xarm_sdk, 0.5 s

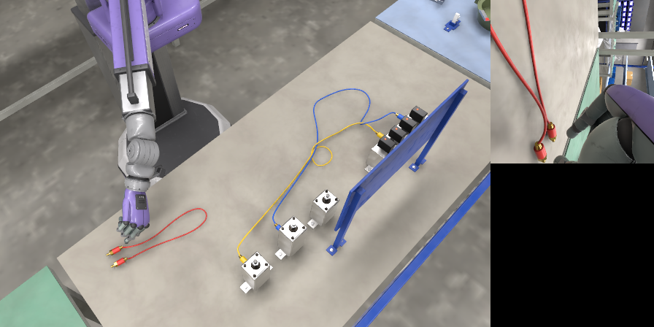R 633 -425 62, -13 -73 -67, 99 -16 -1, 9, tips 15 27 122, 15 67 123, 6 36 87, -9 32 78, -18 32 70. Base. Camera 1171 -386 1053, -43 30 -85, 63 78 -4
arm.set_servo_cartesian([633.3, -425.0, 61.5, -178.9, 47.6, 81.5])
arm.set_gripper_position(85)
arm.move_thumb(15.2, 27.5, 121.7)
arm.move_index(15.3, 67.4, 122.9)
arm.move_middle(6.1, 36.1, 86.6)
arm.move_ring(-8.8, 31.6, 78.5)
arm.move_little(-18.1, 32.4, 70.5)
base.move(0.0, 0.0, 0.0)

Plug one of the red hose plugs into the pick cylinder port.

arm.set_servo_cartesian([632.6, -464.9, 17.9, -178.8, 47.6, 82.1])
arm.set_gripper_position(88)
arm.move_thumb(15.3, 28.0, 122.5)
arm.move_index(15.3, 67.3, 123.0)
arm.move_middle(6.0, 36.6, 86.2)
arm.move_ring(-8.3, 31.2, 77.6)
arm.move_little(-18.0, 32.6, 70.7)
